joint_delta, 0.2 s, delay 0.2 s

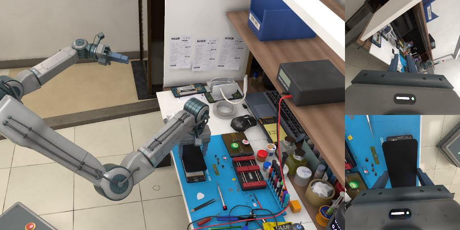R joints 25 40 76 37 -104 -53, 570 -577 55, 0 0 -100, -70 72 0, 78. L joints 39 -14 59 68 -64 159, 770 -101 183, 35 -93 -11, -49 -28 83, 22. Torso joints 728. Camera -264 -1018 1040, 64 41 -65, 56 -83 3

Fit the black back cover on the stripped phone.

R482504487505527492496
